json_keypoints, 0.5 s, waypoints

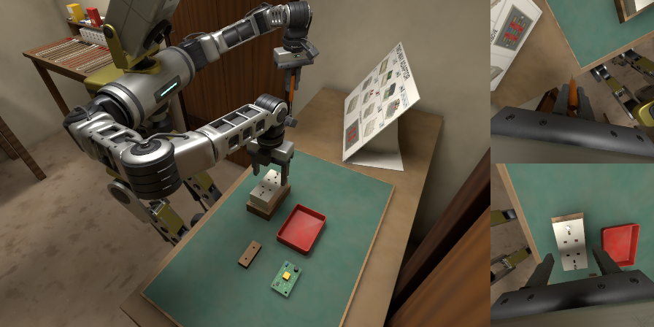R 436 -51 121, 0 1 -100, 99 -11 0, 72. L 399 240 236, 0 1 -100, -79 -62 -1, 15. Base. Camera 618 -555 668, -33 65 -68, 91 41 -5
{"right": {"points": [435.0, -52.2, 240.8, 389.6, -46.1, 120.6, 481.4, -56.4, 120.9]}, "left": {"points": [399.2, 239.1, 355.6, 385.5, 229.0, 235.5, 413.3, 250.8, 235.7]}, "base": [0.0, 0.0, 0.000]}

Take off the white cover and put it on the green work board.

{"right": {"points": [435.3, -52.3, 197.9, 389.5, -43.5, 78.1, 480.4, -60.0, 77.7]}, "left": {"points": [399.3, 239.1, 355.7, 391.6, 233.7, 235.7, 407.3, 246.0, 235.8]}, "base": [-0.2, 0.0, 0.000]}
